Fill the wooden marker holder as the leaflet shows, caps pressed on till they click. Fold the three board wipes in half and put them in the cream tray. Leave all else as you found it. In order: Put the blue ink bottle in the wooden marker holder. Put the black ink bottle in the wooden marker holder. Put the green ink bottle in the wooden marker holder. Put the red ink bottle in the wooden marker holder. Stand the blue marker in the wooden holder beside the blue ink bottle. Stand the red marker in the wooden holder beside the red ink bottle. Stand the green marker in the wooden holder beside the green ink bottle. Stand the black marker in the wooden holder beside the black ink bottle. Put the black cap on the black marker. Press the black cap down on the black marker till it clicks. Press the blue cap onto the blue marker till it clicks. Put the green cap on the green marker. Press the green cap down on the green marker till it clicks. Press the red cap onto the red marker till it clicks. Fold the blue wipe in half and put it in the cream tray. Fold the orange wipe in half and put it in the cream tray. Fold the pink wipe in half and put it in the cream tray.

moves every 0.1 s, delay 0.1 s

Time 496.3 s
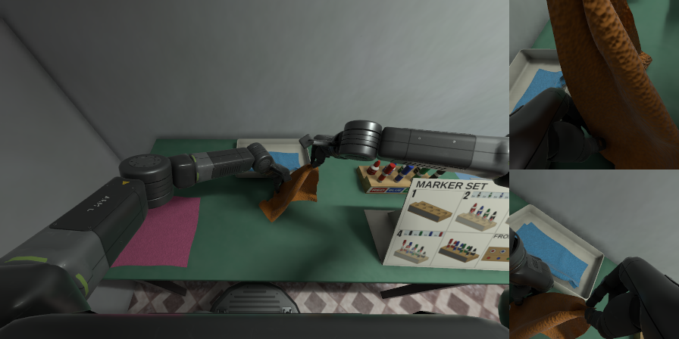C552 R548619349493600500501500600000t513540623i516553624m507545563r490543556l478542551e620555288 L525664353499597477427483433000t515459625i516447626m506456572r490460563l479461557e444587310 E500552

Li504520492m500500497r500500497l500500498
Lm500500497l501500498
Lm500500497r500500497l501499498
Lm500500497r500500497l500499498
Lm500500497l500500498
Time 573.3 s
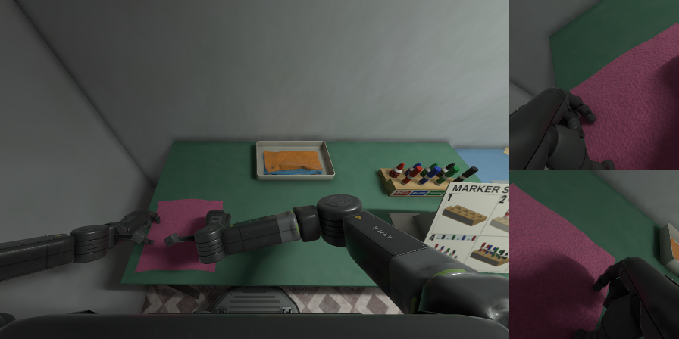C552 R467666313492600499495501600037t515511624i515583625m507543574r490540566l478539559e551606297 L415666313514599498499498400037t515489624i515418625m507457574r490460566l478461560e366565251 E500552

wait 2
Ri501500501
hold
Li499498500
hold
Rt500499500
hold
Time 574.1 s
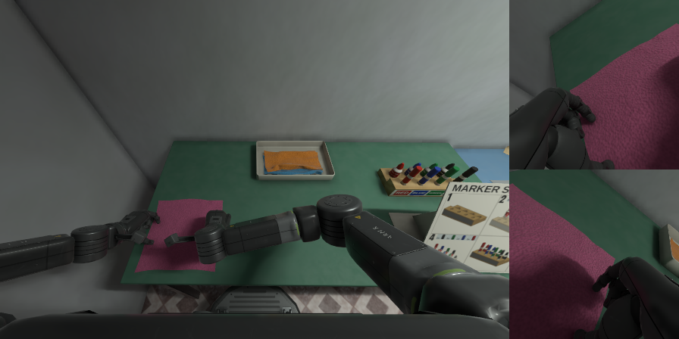C552 R467666313492600500496500600037t515511624i515582626m507543574r490540566l478539559e551606297 L415666313514599499499499400037t515489624i515418625m507457574r490460566l478461560e366565251 E500552

hold
R501503500499500500500i500501500 L500502500500500500500
Li499498500
hold
hold
Ri501501500
Ri501501499 Li499497500
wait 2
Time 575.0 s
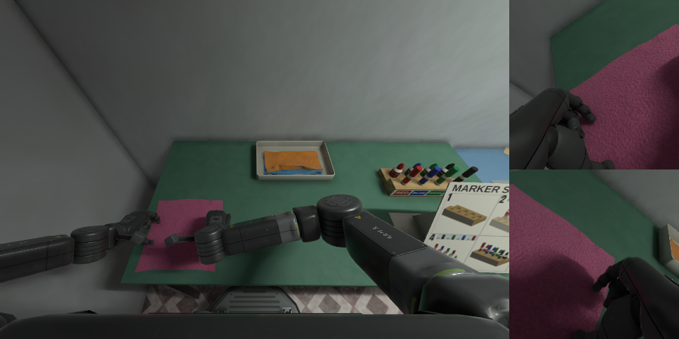C552 R467666313491600499496500600037t515511624i515583625m507543574r490540566l478539559e551606297 L415667313514599499499499400037t515489624i515418625m507457574r490460566l478461560e366565250 E500552

Rt500502500i500497500 L500502500500499501500t500497500i500502500
Rt500505500i500495501 Lt500495500i500505500
R501503499 L500502500500500500500
Li500505500
R501503499t500504500i500495500 L500502500500500500500t500499500
